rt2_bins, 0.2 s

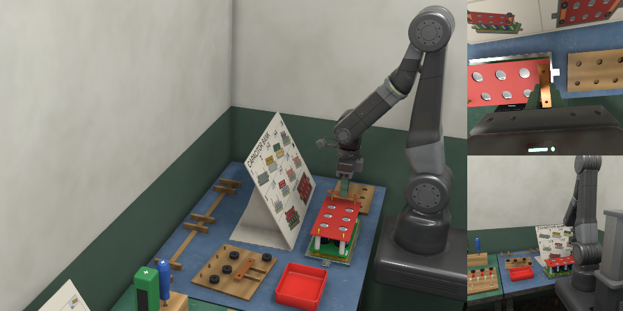R 299 -87 896, 0 0 -100, 0 -100 0, 19. Base. Camera 108 1512 1766, 29 -85 -43, -94 -33 2

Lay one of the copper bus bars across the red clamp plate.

0 128 128 123 128 128 128 255 128 128 128
